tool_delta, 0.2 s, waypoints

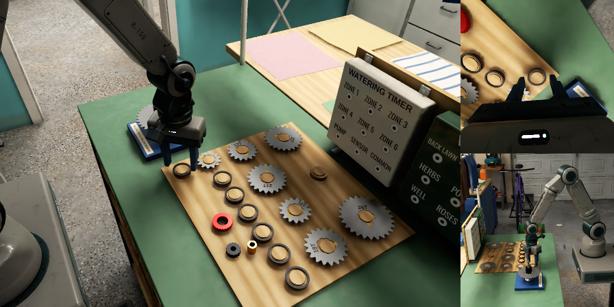R -103 558 585, 0 100 0, -97 0 23, 51. Base. Camera 1461, 1 67 74, 100 -1 0

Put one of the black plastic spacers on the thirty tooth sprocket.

R500500511 B500500500
